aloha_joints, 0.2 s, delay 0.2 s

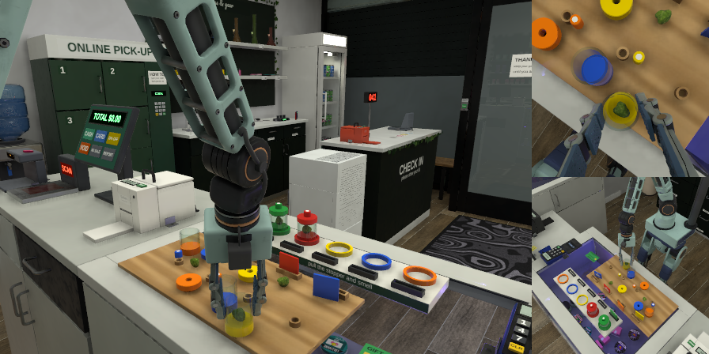R joints 48 19 51 133 -5 24 -46, 419 46 60, 18 22 -96, 76 -64 0, 48. Torso joints 431. Base. Camera 53 -353 420, 72 65 -25, 67 -74 -1
[0.843, 0.338, 0.885, 2.321, -0.095, 0.417, -0.798, 0.35, 0.431, 0.000, 0.000, 0.000]

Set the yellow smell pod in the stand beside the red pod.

[0.813, 0.297, 0.879, 2.206, -0.063, 0.529, -0.716, 0.31, 0.431, 0.000, 0.000, 0.000]
